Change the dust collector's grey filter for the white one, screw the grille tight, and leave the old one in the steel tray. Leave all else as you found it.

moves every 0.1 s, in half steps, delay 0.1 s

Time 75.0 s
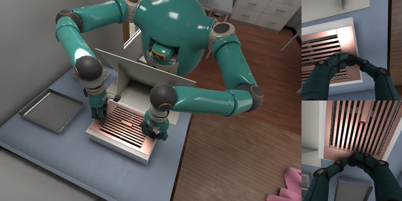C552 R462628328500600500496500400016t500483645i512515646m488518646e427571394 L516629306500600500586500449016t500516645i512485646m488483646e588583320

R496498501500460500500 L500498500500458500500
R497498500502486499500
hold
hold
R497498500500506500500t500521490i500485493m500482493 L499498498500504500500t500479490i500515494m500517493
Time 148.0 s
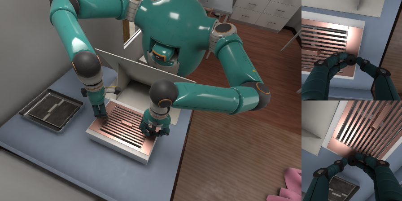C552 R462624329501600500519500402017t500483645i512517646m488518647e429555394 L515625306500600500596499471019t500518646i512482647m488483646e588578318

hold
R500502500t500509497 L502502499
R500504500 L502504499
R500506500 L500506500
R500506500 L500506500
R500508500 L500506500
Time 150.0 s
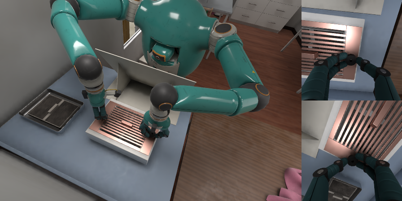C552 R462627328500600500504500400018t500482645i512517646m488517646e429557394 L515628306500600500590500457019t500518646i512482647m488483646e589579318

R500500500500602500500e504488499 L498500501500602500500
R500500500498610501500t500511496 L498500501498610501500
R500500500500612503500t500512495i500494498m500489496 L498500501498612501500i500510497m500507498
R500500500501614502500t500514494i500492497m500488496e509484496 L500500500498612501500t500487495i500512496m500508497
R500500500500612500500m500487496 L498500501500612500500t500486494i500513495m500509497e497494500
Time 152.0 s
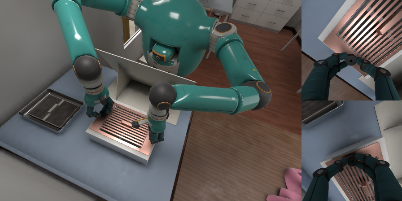C552 R461627328500600499582500557017t500482645i512516646m488517647e439540392 L515628307500600500488500599018t500518645i512482646m488484646e589577318

R500500503498614501500 L500500500500614500500
R500500503498612501500 L500500500501612502500
R498500501501608502500e525476497 L500500500501608502500e504492499
R498500501501594502500 L500500500500594500500
R498500501500574503500 L500500500498574501500
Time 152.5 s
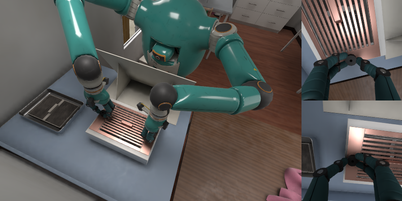C552 R461627328500600500591500459017t500483645i512516646m488517647e444535391 L515629306500600500579500561018t500518645i512482647m488484646e589576318

R498500501498542501500 L500500500500542500500t500487495i500512496m500508497
R497500500500514500500 L500500500500514500500t500485494i500513496m500509497
Lt500490496i500509497m500506498
hold
Rt500511496i500494498m500490496 Lt500492497i500507497m500504498
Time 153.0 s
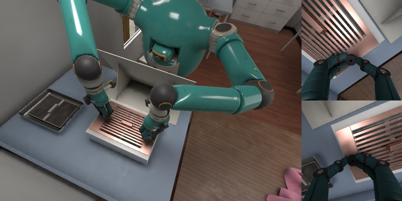C552 R461627328500600500577500436017t500483645i512516646m488517647e445534391 L515629306500600500592500538019t500518645i512482647m488483646e590576318

R497498500500496500500t500504499i500498500m500497499 L498498501500496500500t500497499i500503499m500502499
R497498500500490500500t500499500i500501500m500501500 L498496501500490500500t500501500i500499500m500499500
R497498500500472500500t500498500i500502500m500502500 L498496501500474500500t500502500i500498500m500498500
R497498500500450500500t500496500i500503500m500503500 L498496501500454500500t500503500i500497500m500497500
R500498500500424500500t500496500i500503500m500504500 L498498501502424499500t500504500i500496500m500496500
R502500499502404499500t500495500i500504500m500505500 L498500501502400499500t500504500i500496500m500496500
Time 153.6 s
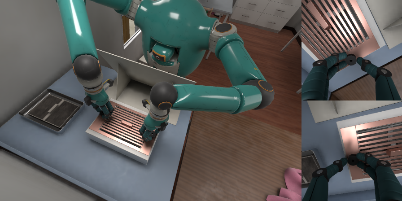C552 R461627328500600500588500453023t500480645i512520646m488520647e444535392 L515628306500600500583500556024t500521646i512480647m488480646e589575318

R500502500502394499500m500504500 L500502500500388500500
R500500497500392497500m500502500 L500500500500386500500m500498500
R502500499500392497500 L498500501502388499500
R502500499500390500500t500499500e490514500 L498500501502388499500
R502500499500390500500 L500502500502386499500
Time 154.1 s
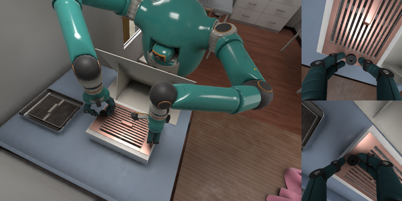C552 R461627328500600500583500556032t500476645i512524647m488524647e438541392 L515628307500600500486500599032t500525646i512476647m488476646e589576318

R503500498500392497500 L499500498500386500500
R502500499500392497500 L499502498500388500500
R500500500500392500500 L497500500502388499500
R503500500500392500500e491514501 L500500500502386499500
R503500500502392499500 L499500498500386500500
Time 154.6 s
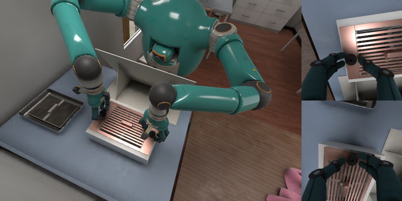C552 R461627327500600500495500600032t500475645i512524647m488524647e434546393 L514628306500600500406500535032t500525646i512476647m488476647e588577318

R503500500500392497500 L500500497500386500500
R501500502500392497500e494512499 L500500497502388499500
R501500502502390499500 L500500497502388499500
R503500500500390500500 L502500499500386500500
R501502502499392498500 L502500499500386500500
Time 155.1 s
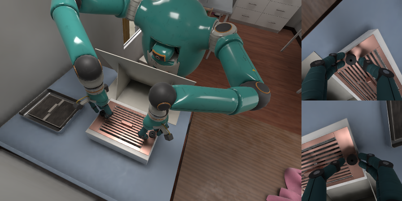C552 R462627328500600500417500556032t500475645i512524647m488524647e433549393 L515628306500600500418500443032t500525646i512476647m488476647e588577318

R498500501500392497500e492510503 L502500499502386499500e502494499
R498500501502392499500 L500500500502388499500
R498500501502392499500 L502498499502388499500
R498498501500392497500 L503498500502388499500
R498500501499392498500e494510502 L501502502502388499500
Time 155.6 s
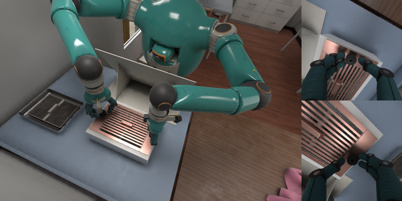C552 R462627328500600500409500458032t500475645i512524647m488524647e431553393 L515628306500600500511500401032t500525646i512476647m488476647e589577318

R498502501500392500500 L501500502500386500500
R500500500500394500500 L501500502500390500500
R500502500502408499500 L501502502502406499500
R500500500502428499500e498504501 L500502500502428499500
R500502500500460500500 L500502500500458500500
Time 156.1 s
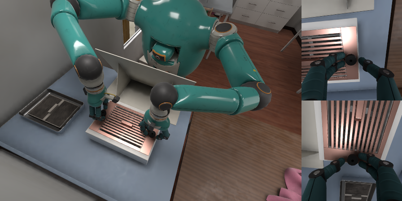C552 R461627328500600500490500400032t500475645i512524647m488524647e429557394 L515628306500600500593500462032t500525646i512476647m488476647e589578318

R500500500
R500500500500498500500
hold
R500500500
Rt500504500i500496500m500495500 Lt500495500i500505500m500504500
R500500500500504500500i500495500m500494500 L500500500500502500500t500494500m500505500
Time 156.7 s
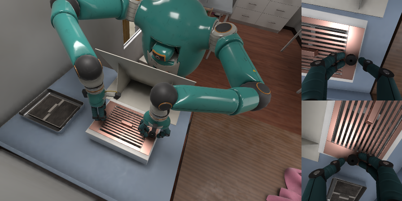C552 R461627328500600500502500400032t500475645i512524647m488524647e429557394 L515628306500600500596500474032t500525646i512476647m488476647e589578318

R500500500500506500500t500504500 L500500500500504500500i500505500
R500500500500506500500t500504500i500495500m500494500 L500500500500506500500t500494500i500505500m500505500
R500500500500508500500t500504500i500495500m500494500 L500500500500508500500t500499500i500505500m500505500
R500500500500514500500t500504501i500500499m500494500 L500500500500514500500i500501500m500502500
R500500500500522500500t500502499i500498499m500497498 L500500500500522500500t500493497i500505498m500504498
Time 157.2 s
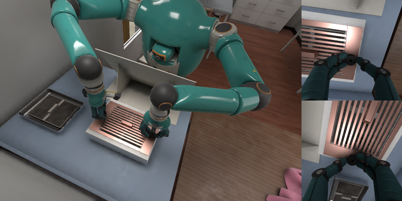C552 R461627328500600500494500400021t500480646i512519647m488517648e429557394 L515628306500600500594500466022t500520646i512481647m488482647e589578318

R501500502500540500500t500508497i500493498m500493497 L500500500500540500500t500486495i500509497m500507497
R501500502500560500500t500510495i500490497m500491496 L500500500500560500500t500483493i500513495m500510496
R502500499498584501500e504486499 L500498500500584500500t500489496i500509497m500506498
R502500499498604501500m500490497 L498498501498602501500
R502498499500614500500t500510497i500492498m500491497 L498498501498608501500t500489496i500510497m500507498
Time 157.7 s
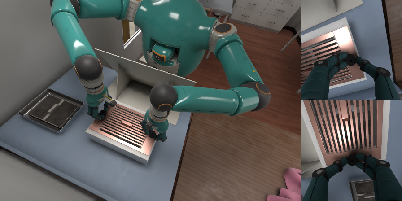C552 R462627328500600500434500425019t500481645i512518646m488516647e430554394 L515628306500600500555500416019t500518645i512482647m488483646e589578318

R502498499500616500500t500511496i500491497m500490497 L498498501498610501500t500487495i500511496m500508497
R502500499500616503500t500513495i500490497m500489496e510480497 L498500501498610501500t500486494i500512495m500509497
R502500499500616503500t500515494i500489496 L498500501498610501500t500485494i500513495
R502500499498616501500m500489496 L498498501500610500500
R499500498498618501500m500488496 L498498501500610500500i500512496
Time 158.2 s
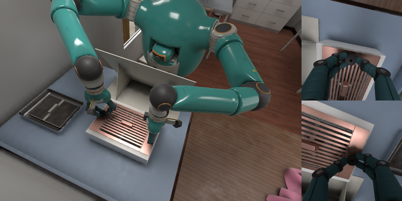C552 R462627328500600500401500513018t500482645i512518646m488516647e432551393 L515628306499600500466500406018t500518645i512482646m488483646e589578318

R499498498500616500500t500514495 L498498501498610501500
R499500498501616502500e510482500 L501498502498610501500
R497500500500616503500 L501498502498610501500
R497500500500616503500 L501498502498610501500
R497500500500616500500 L501498502498610501500
